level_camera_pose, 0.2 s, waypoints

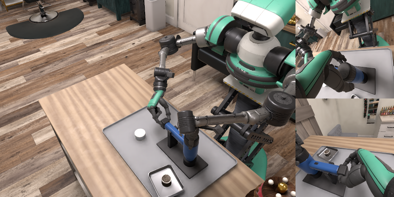R 24 825 779, 41 72 -56, -81 1 -58, 19, tips 15 23 124, 15 68 125, 7 45 63, -10 43 56, -22 42 51. L 129 781 636, -1 100 0, -30 0 -95, 70, tips 15 -4 125, 24 -89 126, 6 -89 126, -10 -41 62, -22 -40 55. Base. Camera 957, -4 66 75, 100 6 0
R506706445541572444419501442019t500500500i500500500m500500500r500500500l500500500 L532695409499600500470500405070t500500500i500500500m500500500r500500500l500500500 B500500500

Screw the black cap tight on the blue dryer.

R506706445541572444419501442004t501519495i502483495 L532695409499600500499500400070r500500502l501501502
